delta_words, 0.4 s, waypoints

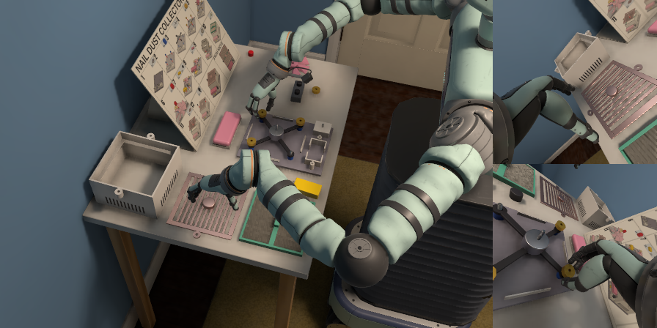R 52 1115 1075, 0 100 -3, -85 -1 -52, 27, tips 12 20 104, 20 60 106, 4 58 105. L -65 1045 719, 0 100 0, 95 0 -31, 81, tips 13 10 103, 18 -89 104, 3 -90 105. Base. Camera 1166, 1 78 62, 100 -1 0

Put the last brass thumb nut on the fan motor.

R up 13 open 8t501497500i500504500m501505500 L right 0 B500500500
